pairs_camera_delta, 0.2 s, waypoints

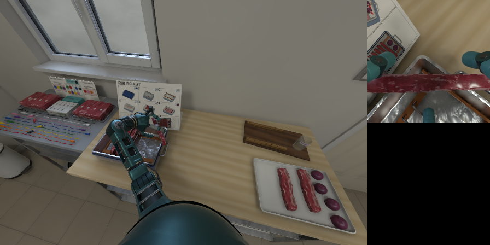R -146 31 754, 61 29 74, 4 92 -40, 102, tips 0 -55 152, 48 28 152, -57 33 152. Base. Head 0 47. Camera 699, 0 -68 -73

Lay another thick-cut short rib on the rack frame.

position x=+1 y=-2 z=-1 rotation rx=-9.2 ry=-14.3 rz=+13.1 grip=-5 index index_x=+0 index_y=+0 index_z=+1 middle middle_x=+6 middle_y=-4 middle_z=+0 | base forward=+0 left=+0 turn_left=+0.0 | head pan=-0.3 tilt=+0.5
